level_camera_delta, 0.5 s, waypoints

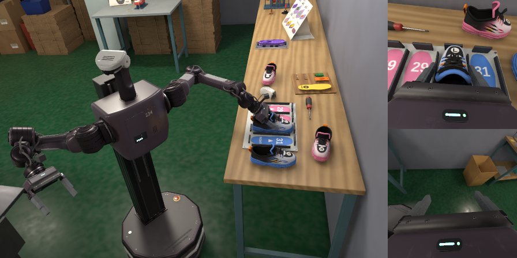R -554 782 693, 59 64 -49, -39 -30 -87, 110. L 322 1007 1320, 75 64 -18, -23 0 -97, 82. Base. Camera 1061, -7 60 80, 99 12 0

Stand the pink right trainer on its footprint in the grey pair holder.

R500500500500500500500 L469441505500501500500 B500500500
